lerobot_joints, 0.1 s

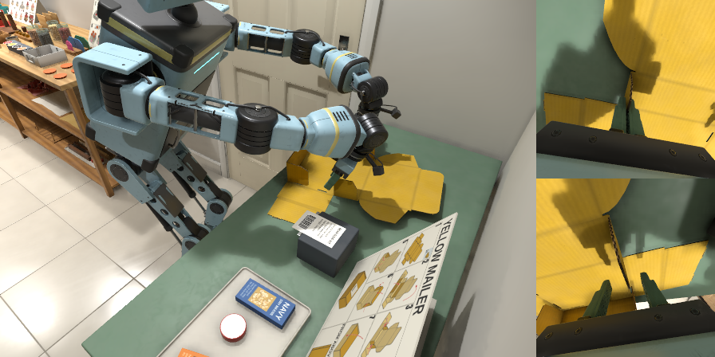R joints 109 4 -95 40 -76 97 -134, 576 -75 59, -38 5 -92, -16 -99 1, 51. L joints 110 16 -96 55 -92 78 -150, 651 149 52, 4 0 -100, -16 -99 -1, 2. Torso joints 403. Base. Camera 626 -886 715, -23 74 -64, 96 29 0
{"right_j1.pos": 108.7, "right_j2.pos": 3.6, "right_j3.pos": -94.8, "right_j4.pos": 39.8, "right_j5.pos": -75.5, "right_j6.pos": 96.5, "right_j7.pos": -134.2, "right_grip.pos": 46, "left_j1.pos": 110.4, "left_j2.pos": 16.2, "left_j3.pos": -96.0, "left_j4.pos": 54.8, "left_j5.pos": -92.1, "left_j6.pos": 78.5, "left_j7.pos": -149.8, "left_grip.pos": 2, "t1.pos": 403.2, "forward.pos": 0.0, "left.pos": 0.0, "turn_left.pos": 0.0}

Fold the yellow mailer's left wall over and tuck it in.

{"right_j1.pos": 108.7, "right_j2.pos": 3.6, "right_j3.pos": -94.8, "right_j4.pos": 39.8, "right_j5.pos": -75.5, "right_j6.pos": 96.5, "right_j7.pos": -134.2, "right_grip.pos": 46, "left_j1.pos": 111.2, "left_j2.pos": 23.6, "left_j3.pos": -97.5, "left_j4.pos": 70.8, "left_j5.pos": -99.2, "left_j6.pos": 71.1, "left_j7.pos": -139.4, "left_grip.pos": 0, "t1.pos": 403.1, "forward.pos": 0.2, "left.pos": -0.1, "turn_left.pos": 0.0}
